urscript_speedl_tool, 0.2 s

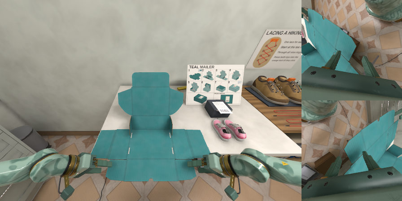R 199 525 195, -59 77 24, -77 -63 8, 65. L -208 527 195, 60 77 24, -77 63 -10, 65. Base. Head 0 38. Camera 1394, 0 61 79, 100 0 0

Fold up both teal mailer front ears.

speedl(in_tool([0.002, 0.001, -0.002, -0.02, 0.00, -0.03]), a=5) # right
rq_move(104) # right
speedl(in_tool([0.002, -0.003, 0.000, 0.00, 0.00, 0.00]), a=5) # left
rq_move(104) # left
set_base([0.000, 0.000, 0.00])
set_head([0.00, 0.00])
